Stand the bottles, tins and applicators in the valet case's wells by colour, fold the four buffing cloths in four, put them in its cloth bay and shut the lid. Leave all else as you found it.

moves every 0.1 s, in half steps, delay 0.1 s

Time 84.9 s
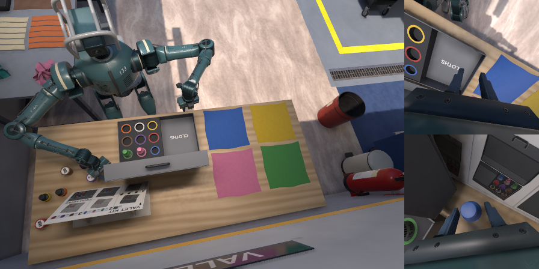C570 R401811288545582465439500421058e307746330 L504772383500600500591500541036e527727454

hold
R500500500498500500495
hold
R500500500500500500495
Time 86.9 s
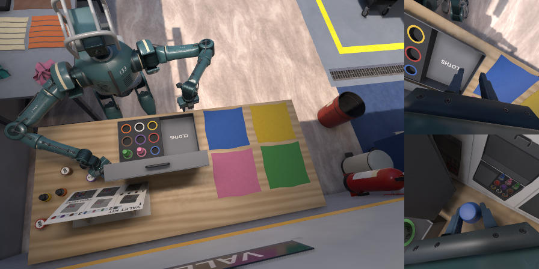C570 R400810288545582465439500421038e306745331 L504772383500600500591500541036e527727454

R473446513502500500500
R472444519
R471444528
R469438540
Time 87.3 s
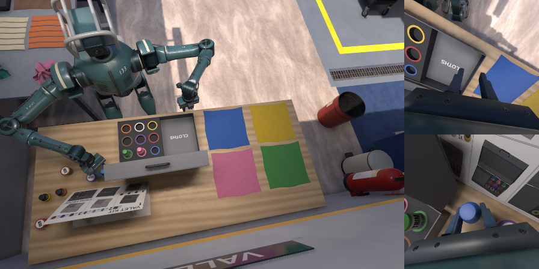C570 R394799292545582465439500421038e298741336 L504772383500600500591500541036e527727454

R466432550500502500500
R473432560500504500500
R486436566502506500500
R514448569500512500500
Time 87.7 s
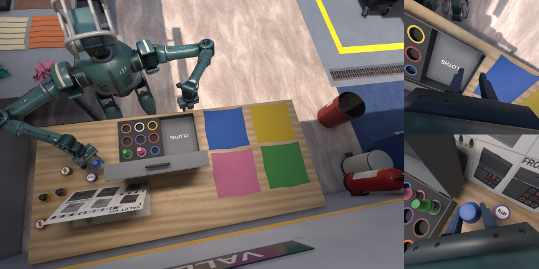C570 R388785303544582464437500422038e291738343 L504772383500600500591500541036e527727454

R541460570500518500500e536476467
R562472567500522500500e568470442
R570478562500522500500e591468433
R577482555500522500500e614468430
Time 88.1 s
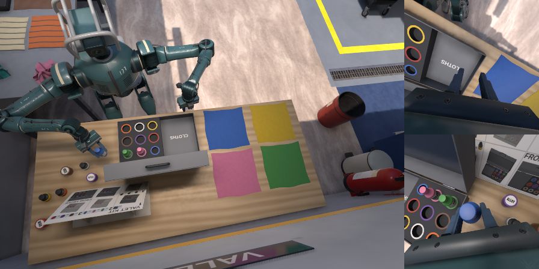C570 R397777317539582459427500431038e303732333 L504772383500600500591500541036e527727454

R582486547502522500500e632466438
R591492533502522500500
R595500521500520500500
R598504512500516498500
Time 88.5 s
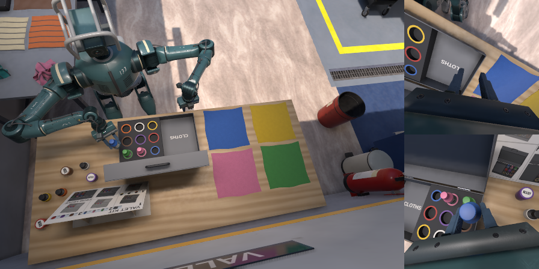C570 R415775326532583453417500444038e332726321 L504772383500600500591500541036e527727454

R597504506500514498500
R595504505500516500500
R595506505500516500500
R595508505500514500500
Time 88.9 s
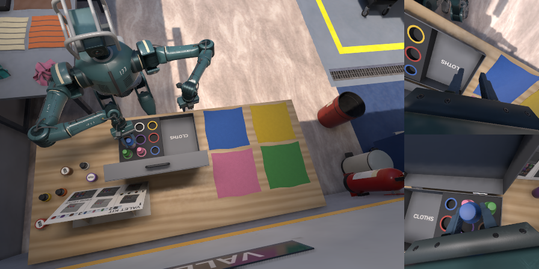C570 R435776327526583450411499454038e357726320 L504772383500600500591500541036e527727454

R591512501500514498500
R578524497498510498500
R563536490498506500500
R543548489
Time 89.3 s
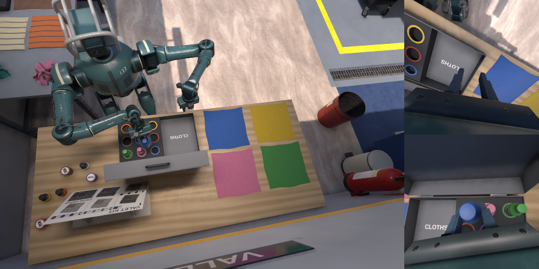C570 R453780327521582447407499462038e375729325 L504772383500600500591500541036e527727454

R527552489
R511552493
R503544496
R500534498
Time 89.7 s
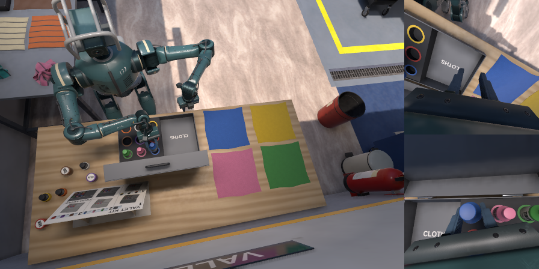C570 R458791325521582447407499463038e379735325 L504772383500600500591500540036e527727454

R500522500
hold
hold
hold
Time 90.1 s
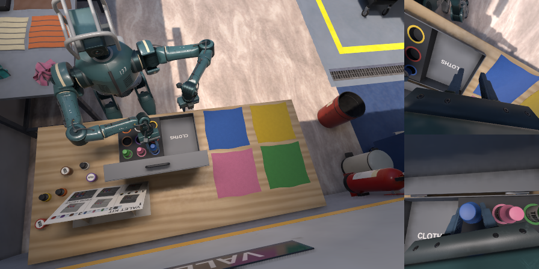C570 R458795325521582447407499463038e379737325 L504772383500600500591500541036e527727454

R500508502
R502518504e504504502
R502518504e506502503
R500510502
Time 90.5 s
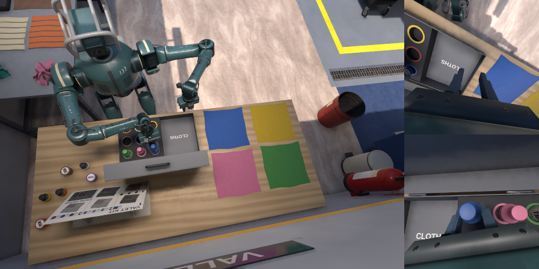C570 R459797325521582447407499463038e380737326 L504772383500600500591500541036e527727454

R498512500
R500512500
R500520500
R502520502
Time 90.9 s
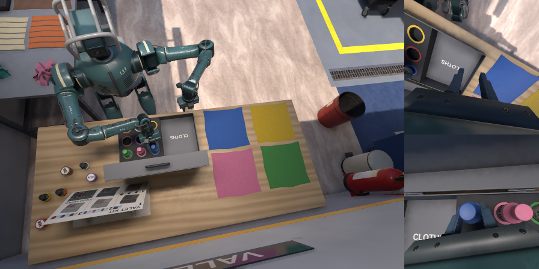C570 R459800325521582447407499463038e380739326 L504772383500600500591500541036e527728454

R500518502
R500512500
R500506500
hold
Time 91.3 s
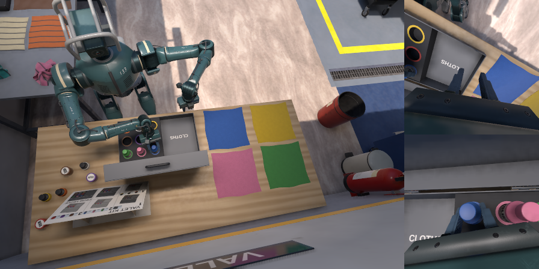C570 R459803325521582447407499463038e380740326 L504772383500600500591500541036e527728454

hold
R498502500500500500520
hold
hold
hold
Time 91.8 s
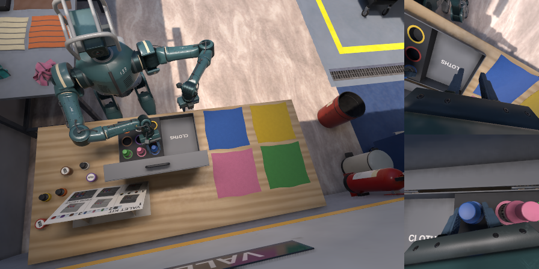C570 R459803326521582447407499463057e380741326 L504772383500600500591500541036e527728454

hold
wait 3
R500484504
R499468508
R496452515
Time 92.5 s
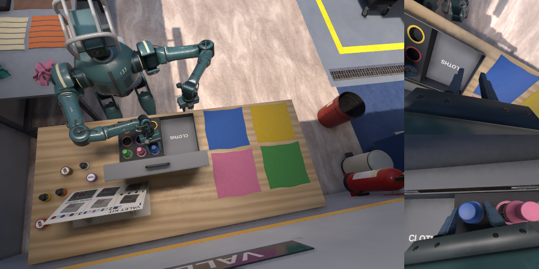C570 R459801326521582447407499463058e380739326 L504772383500600500591500541036e527728454

R490442519502500500500
R480440517502502500500
R465444514504502502512
R441452509508504503500
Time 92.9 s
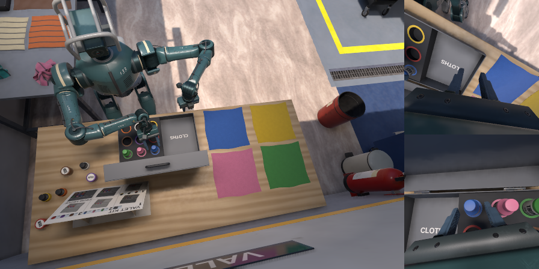C570 R455789330521583447407500463059e376732325 L504772383500600500591500541036e527728454

R420460504513506505500
R407468499515506504500
R401474496515508504500
R398480492515508504500e404486485
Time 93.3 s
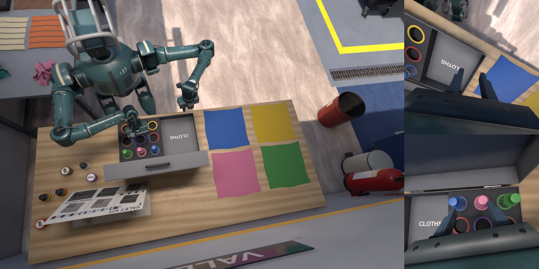C570 R438781330517587454406501466070e360729321 L504772383500600500591500541036e527728454

R396488488513510505500
R397496484513512505500
R397502480511512505500
R398506476508512503500
